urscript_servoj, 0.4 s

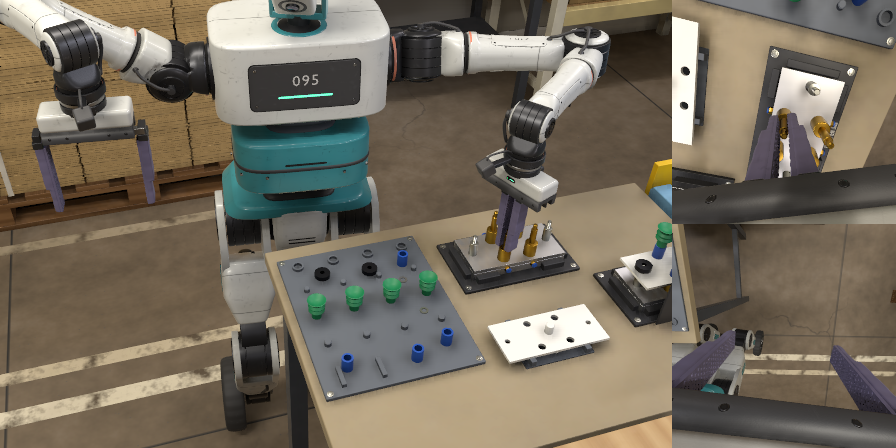R joints -11 127 29 106 -51 93 -150, 370 -348 256, 0 0 -100, 0 -100 0, 128. L joints 107 78 -103 122 -85 91 -17, 362 344 67, 0 0 -100, -88 -48 0, 11. Torso joints 341. Base. Camera 1365 -159 991, -76 14 -64, 17 99 1
servoj([-0.1867, 2.2121, 0.5114, 1.8424, -0.8921, 1.6283, -2.6209]) # right
rq_move(0) # right
servoj([1.8605, 1.3544, -1.7910, 2.1337, -1.4853, 1.5879, -0.2984]) # left
rq_move(232) # left
set_torso([0.341])
set_base([0.000, 0.000, 0.0000])

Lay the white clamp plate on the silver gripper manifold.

servoj([1.8715, 1.3532, -1.7787, 2.1320, -1.4712, 1.6059, -0.2979]) # left
rq_move(210) # left
